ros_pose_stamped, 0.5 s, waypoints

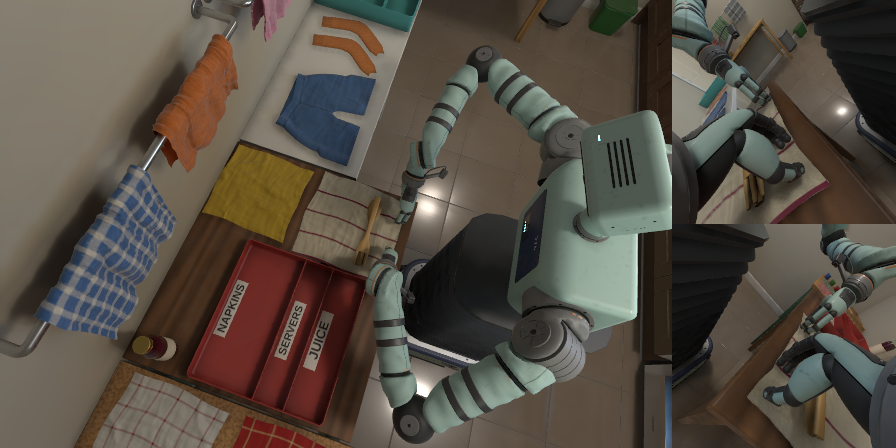R 373 -84 13, 0 0 -100, 0 100 0, 32, tips 13 17 105, 18 62 106, 4 61 105. L 378 91 12, 0 0 -100, 0 100 0, 32, tips 13 -17 104, 17 -62 105, 3 -61 105. Base. Camera 501 429 1024, 4 -38 -92, -95 -31 8
right_pose: {position: {x: 0.3726, y: -0.0841, z: 0.0126}, orientation: {x: -0.001, y: 1.000, z: -0.001, w: 0.002}}
right_gripper: {position: 0.0322}
right_thumb: {thumb_x: 0.0127, thumb_y: 0.0168, thumb_z: 0.1046}
right_index: {index_x: 0.0177, index_y: 0.0624, index_z: 0.1055}
right_middle: {middle_x: 0.0037, middle_y: 0.0608, middle_z: 0.1051}
left_pose: {position: {x: 0.3783, y: 0.0908, z: 0.0122}, orientation: {x: -0.002, y: 1.000, z: -0.001, w: 0.000}}
left_gripper: {position: 0.0320}
left_thumb: {thumb_x: 0.0130, thumb_y: -0.0169, thumb_z: 0.1040}
left_index: {index_x: 0.0173, index_y: -0.0619, index_z: 0.1050}
left_middle: {middle_x: 0.0035, middle_y: -0.0611, middle_z: 0.1049}
base: {forward: 0.0000, left: 0.0000, turn_left: 0.000}

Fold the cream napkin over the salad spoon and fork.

right_pose: {position: {x: 0.3735, y: -0.0796, z: 0.0104}, orientation: {x: -0.001, y: 1.000, z: -0.003, w: 0.002}}
right_gripper: {position: 0.0153}
right_thumb: {thumb_x: 0.0127, thumb_y: 0.0249, thumb_z: 0.1047}
right_index: {index_x: 0.0177, index_y: 0.0520, index_z: 0.1058}
right_middle: {middle_x: 0.0037, middle_y: 0.0515, middle_z: 0.1051}
left_pose: {position: {x: 0.3787, y: 0.0857, z: 0.0098}, orientation: {x: -0.002, y: 1.000, z: -0.001, w: 0.000}}
left_gripper: {position: 0.0206}
left_thumb: {thumb_x: 0.0129, thumb_y: -0.0221, thumb_z: 0.1041}
left_index: {index_x: 0.0172, index_y: -0.0550, index_z: 0.1051}
left_middle: {middle_x: 0.0035, middle_y: -0.0538, middle_z: 0.1050}
base: {forward: 0.0001, left: 0.0001, turn_left: 0.000}
